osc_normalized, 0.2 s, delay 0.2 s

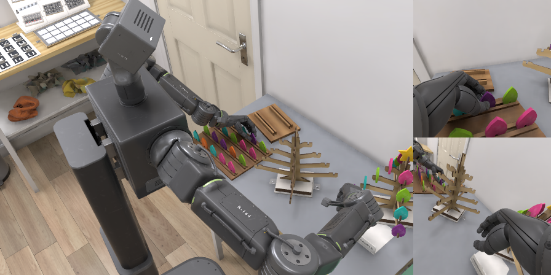R 450 -324 142, -10 28 -95, 78 61 10, 14, tips 12 28 104, 18 55 105, 4 55 105, -10 61 102, -23 63 92. L 456 140 45, 22 -59 -78, -97 -22 -10, 9, tips 12 -31 104, 18 -52 106, 4 -52 106, -10 -61 102, -23 -63 92. Base. Camera -121 -842 1139, 28 67 -69, 87 -48 -13

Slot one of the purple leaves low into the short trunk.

[0.000, 0.000, 0.000, 0.000, 0.000, 0.000, 0.64, 0.000, 0.000, 0.000, 0.000, 0.000, 0.000, 0.000, 0.000, 0.000, 0.000, 0.000, 0.000, 0.000, 0.000, 0.000, 0.000, 0.000, 0.000, 0.000, 0.000, 0.000, 1.00, 0.000, -0.011, -0.001, 0.000, 0.000, 0.000, 0.000, 0.000, 0.000, 0.000, 0.000, 0.000, 0.000, 0.000, 0.000, 0.000, 0.000, 0.000]
